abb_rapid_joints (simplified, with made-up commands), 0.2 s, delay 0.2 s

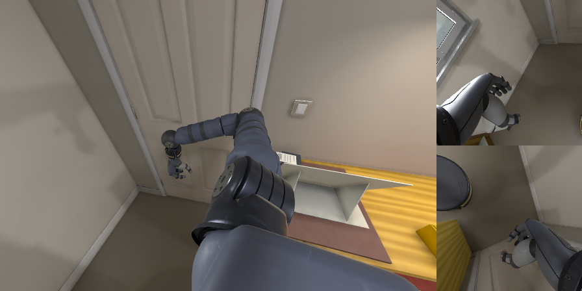R joints 29 81 -48 102 76 -72 -20, 374 -483 971, -43 -41 -81, 63 50 -59, 14, tips 15 26 124, 16 67 125, 6 43 74, -10 40 66, -22 39 60. L joints 56 50 -75 131 36 -77 55, 435 132 1023, -2 8 -100, -92 38 5, 58, tips 15 -10 124, 21 -83 125, 4 -83 125, -13 -83 122, -28 -86 109. Torso joints 831. Base. Head -72 40. Camera 77 -81 1552, 24 -73 -64, -95 -31 0
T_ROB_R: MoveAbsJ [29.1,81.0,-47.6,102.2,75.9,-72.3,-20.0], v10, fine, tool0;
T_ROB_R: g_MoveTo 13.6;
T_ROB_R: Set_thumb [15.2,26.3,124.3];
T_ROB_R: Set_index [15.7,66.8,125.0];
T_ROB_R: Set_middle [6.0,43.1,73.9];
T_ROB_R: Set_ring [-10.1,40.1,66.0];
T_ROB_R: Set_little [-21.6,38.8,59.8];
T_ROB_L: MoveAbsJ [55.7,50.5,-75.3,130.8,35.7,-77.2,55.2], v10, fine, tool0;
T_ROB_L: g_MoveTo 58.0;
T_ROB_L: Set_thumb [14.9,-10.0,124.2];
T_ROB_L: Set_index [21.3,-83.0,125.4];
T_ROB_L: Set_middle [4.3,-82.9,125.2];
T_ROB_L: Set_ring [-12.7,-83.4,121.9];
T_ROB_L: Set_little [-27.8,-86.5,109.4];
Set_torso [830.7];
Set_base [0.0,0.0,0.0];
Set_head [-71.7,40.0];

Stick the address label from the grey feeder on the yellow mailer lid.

T_ROB_R: MoveAbsJ [21.7,90.2,-52.5,99.1,77.2,-71.2,-22.9], v400, fine, tool0;
T_ROB_R: g_MoveTo 12.3;
T_ROB_R: Set_thumb [14.7,25.8,124.5];
T_ROB_R: Set_index [15.1,67.1,125.3];
T_ROB_R: Set_middle [6.1,43.3,74.8];
T_ROB_R: Set_ring [-10.0,40.1,65.7];
T_ROB_R: Set_little [-21.2,39.3,59.7];
T_ROB_L: g_MoveTo 58.1;
T_ROB_L: Set_thumb [14.9,-9.7,124.3];
T_ROB_L: Set_index [21.3,-83.2,125.4];
T_ROB_L: Set_middle [4.3,-83.1,125.2];
T_ROB_L: Set_ring [-12.6,-83.6,121.9];
T_ROB_L: Set_little [-27.7,-86.5,109.4];
Set_base [0.2,0.0,0.0];
